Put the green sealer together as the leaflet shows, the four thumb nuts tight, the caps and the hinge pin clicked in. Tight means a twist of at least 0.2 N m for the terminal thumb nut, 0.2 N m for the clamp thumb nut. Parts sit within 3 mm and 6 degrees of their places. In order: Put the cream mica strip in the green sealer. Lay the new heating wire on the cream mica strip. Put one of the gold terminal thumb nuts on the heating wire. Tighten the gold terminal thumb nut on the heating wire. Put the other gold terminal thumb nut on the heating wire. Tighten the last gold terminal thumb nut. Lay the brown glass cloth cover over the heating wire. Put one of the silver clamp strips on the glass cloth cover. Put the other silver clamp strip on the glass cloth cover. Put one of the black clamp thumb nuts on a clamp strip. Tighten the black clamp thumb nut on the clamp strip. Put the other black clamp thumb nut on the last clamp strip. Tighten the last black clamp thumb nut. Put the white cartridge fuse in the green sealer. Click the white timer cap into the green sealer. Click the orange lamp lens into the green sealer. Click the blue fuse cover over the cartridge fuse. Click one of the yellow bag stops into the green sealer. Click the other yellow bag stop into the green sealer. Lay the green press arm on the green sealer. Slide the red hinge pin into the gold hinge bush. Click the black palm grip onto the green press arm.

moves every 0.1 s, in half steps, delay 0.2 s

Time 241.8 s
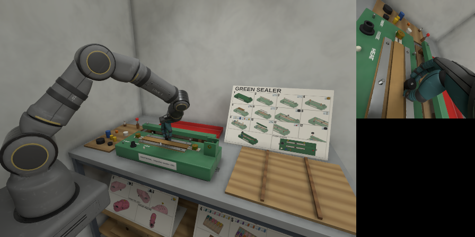C520 R483584439500600500452500588029t513518605i520560605m506560605e443499378

R496500505503500501500
R485498507504500502500
R471498506
R462498511
R461500524
R475500539t501504499
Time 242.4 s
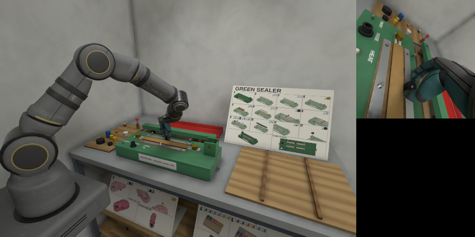C520 R481584440499600501452499588031t511516605i520560605m506560605e442498377

R496500547
R519500542t499507499
R540500527
R549500503t496502500
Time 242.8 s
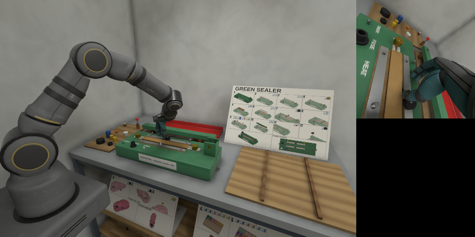C520 R476584444499600501452499588031t516516605i520560605m506560605e441498379

R543500478t497500500
R525500461t498498500
R504500453t499495501
R491500459t500495501
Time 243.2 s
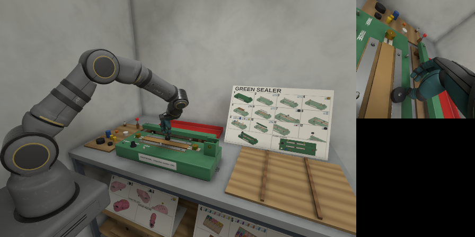C520 R483584447499600501452499588023t512524603i520560605m506560605e444502381

R492500467497500499500t503494501
R495500480t505496501
R499500491496500498500t505498500
Rt502500500
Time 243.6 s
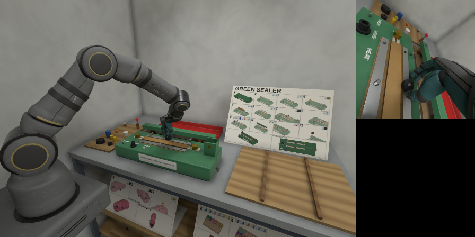C520 R483584440499600501452499588029t509519604i520560605m506560605e444499378

hold
R500500500500500500500
Rt499501500
Rt499503500i500498500m500498500
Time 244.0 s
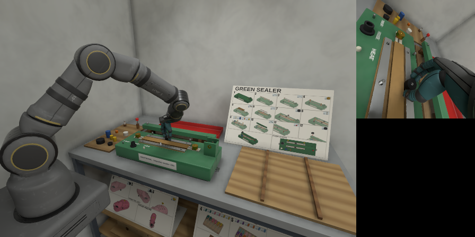C520 R483584439500600500452500588029t513518604i520560605m506560605e443499377

Rt500505500i500496500m500496500
R500498500500502500500t500505500
R500498500500504500500t500504500i500496500m500496500
Rt500504500i500496500m500496500
R501500502500506500500t500499500i500496500m500496500
R500500500500510500500t500504499i500499500m500499500
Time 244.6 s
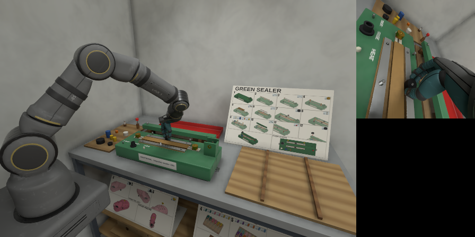C520 R483584439500600500453500588021t513522605i520555605m506556605e443499377

R502500499500524500500t501513496i499496498m499496498
R502500499500542500500t502521493i499492497m499493496
R500500500500574500500t503521493i499491497m499491496
R499498503500604500500t503520493i499490497
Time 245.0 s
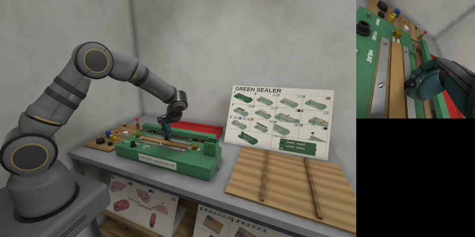C520 R483584439500600500460500592018t512524604i520554605m505554605e442498377

R498498501500626500500
R500500500500632500500
R499500498500620500500
R500500500500604500500
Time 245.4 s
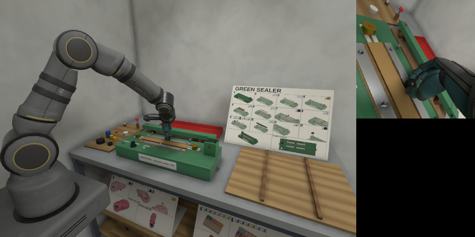C520 R483584439500600499517501599017t512524604i520554605m504553604e434492374

R500502500500592500500
R500502500500588500500
R500502500499588498500e380536592
R500500500498588497500
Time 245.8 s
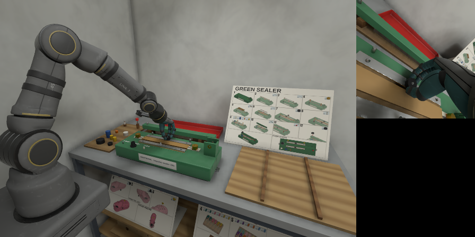C520 R483584439499600500569501572016t512525604i520554605m504554604e422489377

R502500499498600497500
R503498501498614497500t508518494i497489496m500490496
R503498501498628497500
R501496502498636497500
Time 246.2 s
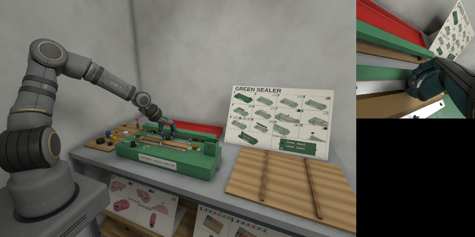C520 R483584439498600500596502528016t509526603i521554605m505555605e403496393

R501498502498612497500
R500498500498572497500
Rt509520494i498490497
hold
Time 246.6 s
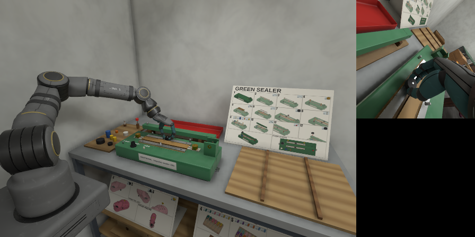C520 R483584439499600501592501461016t509525604i520554605m505554605e391519408

Rt511520493
R502498499
R502498499500510500500
R502498499500548500500
R502498499500588500500
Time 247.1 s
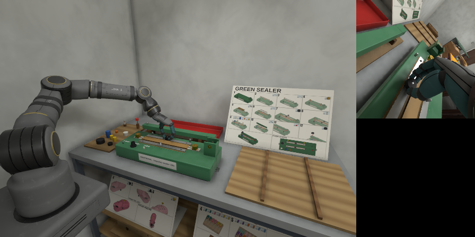C520 R483584439500600500588500453017t509525604i520554605m505555605e391523410

R502498499498618501500
R501498497498620501500
R500498496498588501500
hold
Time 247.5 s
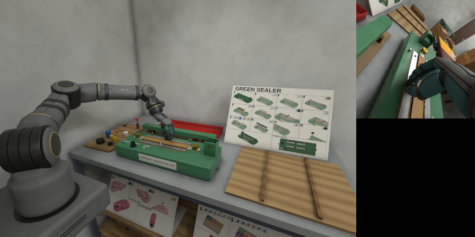C520 R483584439500600500565500424016t512526604i520553605m505555605e399529414

hold
Rt512519493i498489496
hold
R501498497500502500500
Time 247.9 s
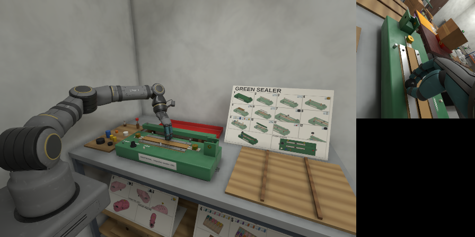C520 R483584439500600500533499405016t510525604i520554605m505554605e410533415

R502498499500526500500
R502498499500562500500
R502498499500572500500
R502498496500554500500
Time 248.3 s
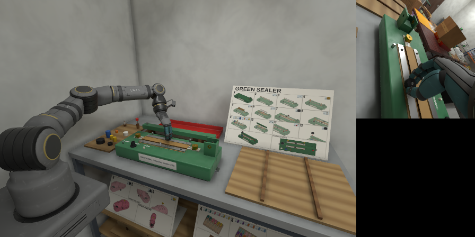C520 R483584439500600500526499404016t511525604i521553605m505554604e411533415

R499498498
hold
hold
Rt504520493
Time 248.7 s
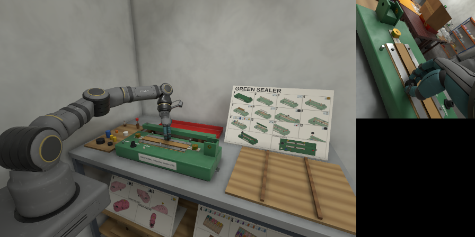C520 R483584439501600499498499400016t515525604i520552604m505555605e422535414

Rt503514496i498494498m500493498
Rt501504499i499498499m500498499
Rt501499500i500501500m500501500
Rt501499500i500501500m500501500
Rt501499500i500502500m500502500
Rt501498500i500502500m500502500
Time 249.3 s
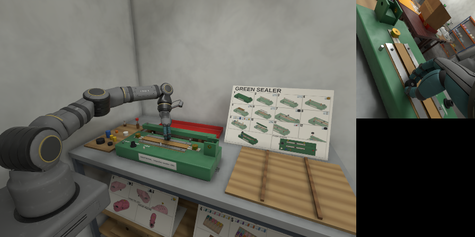C520 R483584439500600499498499400019t515523604i520553605m505556605e422535413

Rt500497500i500503500m500504500
Ri500503500m500502500
Ri500503500
hold
Rt499499500
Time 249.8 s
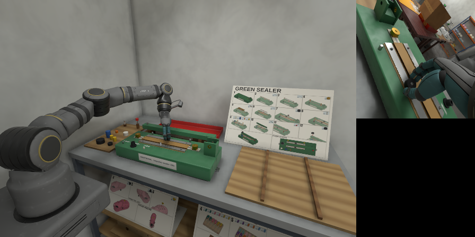C520 R483584439500600500498500400026t515520604i521557605m505559605e422535413

Rt498499500i499501500m500501500
hold
R502496499
R502490499i500501500
R502474499
R500462500t499500500
R500468500
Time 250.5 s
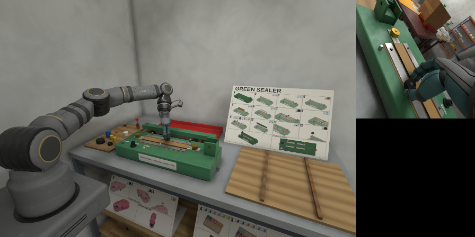C520 R483584439500600500498500400029t513519604i520559605m505560605e422535413

hold
hold
R502498499
hold
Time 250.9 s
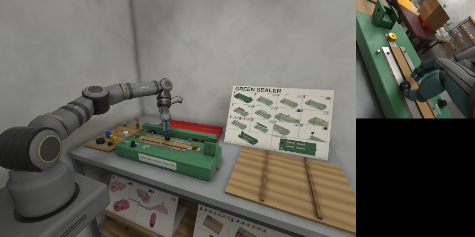C520 R483579439500600500498500400029t513519604i520560605m505560605e423533413

Rt500499500i500501500m500501500
R481494500500488500500t500497500i500503500m500502500e460498508
R453486500500470500500
R416486500500446500500t500498500
R388494500500428500500m500501500
R370506497500416500500
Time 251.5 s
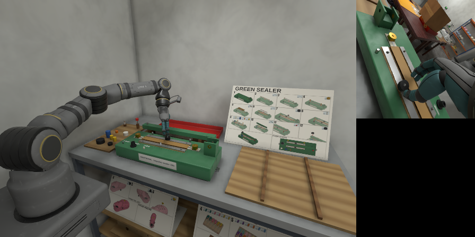C520 R481578439500600500503500400033t513517604i520562605m505562605e418532414

R363512499500410500500
R364516503498408501500e329474424
R368516510497408499500
R372516520497410499500
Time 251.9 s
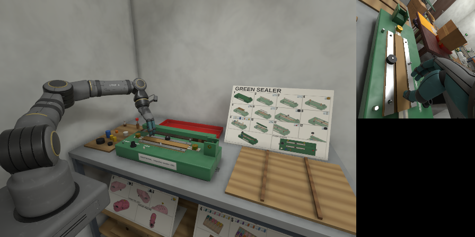C520 R461578440500600501545501411034t513516604i520563605m506563605e388526410

R375514529500410500500
R379514536500410500500
R382516544500410500500
R384516547500410500500
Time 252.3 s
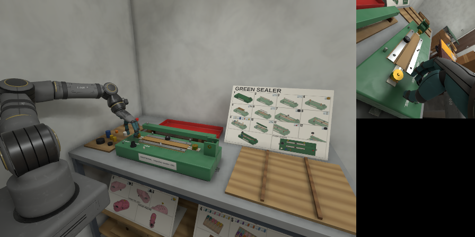C520 R439581442500600500584500446034t513516604i520563605m506563605e365522396

R384516552500410500500
R400524547500422500500
R422538538500440500500
R454538524501464502500
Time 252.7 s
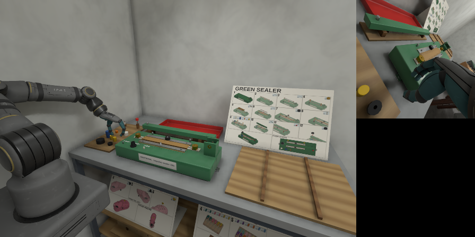C520 R420583450501600500600499494034t513516604i520563605m506563605e356518382

R480526512501482502500e493508497
hold
hold
R502500499
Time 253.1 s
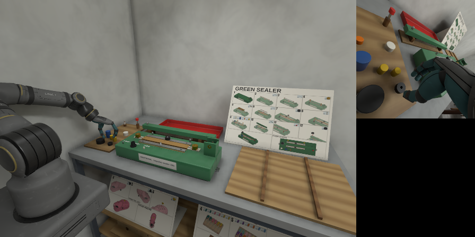C520 R409589455500600500598500522034t513516604i520563605m506563605e354518378

hold
R502504499
R503522501498500501500
R504542500
R504552502
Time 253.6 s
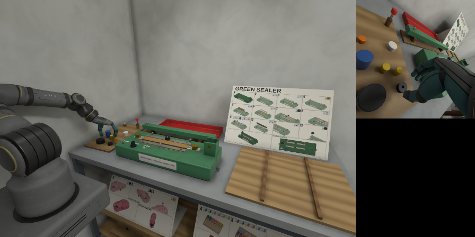C520 R409589455500600500597500522034t513516604i520563605m506563605e354518378

R503548501
R503532501
hold
hold
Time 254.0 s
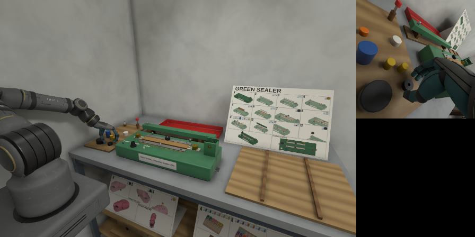C520 R409597455500600499597500522034t513516604i520563605m506563605e354521381

hold
Rt500503500i500498500m500497500
Rt500505500i500496500m500496500
hold
Rt500505500i500497500m500495500
